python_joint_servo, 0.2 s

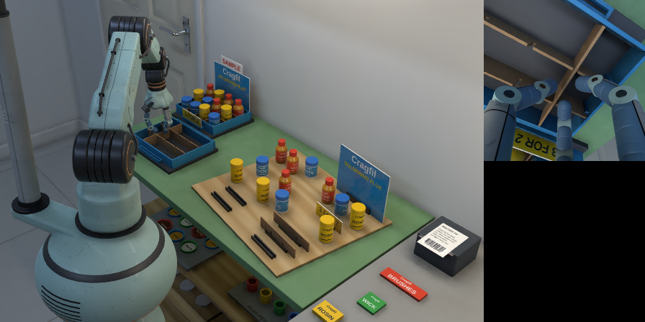R joints -26 57 69 -5 53 -40, 564 269 59, -1 -5 -100, 36 93 -5, 26, tips 0 -18 147, 20 12 148, -19 11 148. Torso joints 323. Base. Camera -823 -794 1064, 73 40 -55, 48 -88 0
arm.servo_j([-0.457, 1.002, 1.196, -0.091, 0.917, -0.690])
arm.gripper.move(0.026)
arm.move_thumb(0.000, -0.018, 0.147)
arm.move_index(0.020, 0.012, 0.148)
arm.move_middle(-0.019, 0.011, 0.148)
torso.move(0.323)
base.move(0.000, 0.000, 0.000)

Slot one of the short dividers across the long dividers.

arm.servo_j([-0.437, 0.921, 1.296, -0.089, 0.899, -0.666])
arm.gripper.move(0.035)
arm.move_thumb(0.000, -0.018, 0.146)
arm.move_index(0.028, 0.014, 0.150)
arm.move_middle(-0.024, 0.011, 0.149)
